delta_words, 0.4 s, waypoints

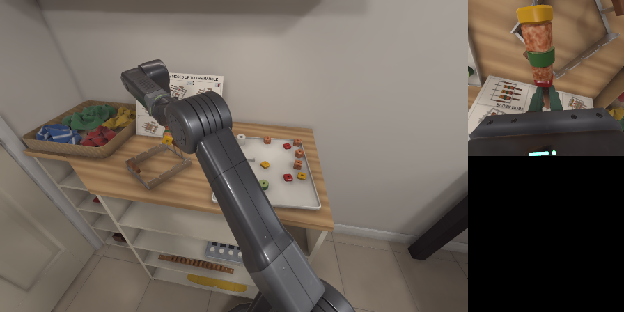R -263 421 712, -5 98 21, -98 0 -20, 13. Base. Head 40 39. Camera 672, 0 63 78, 100 0 0

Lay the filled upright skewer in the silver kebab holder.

R left 77 down 12 away 13 tipaway 6 ccw 31 tipleft 3 close 13 B500500500 E500500
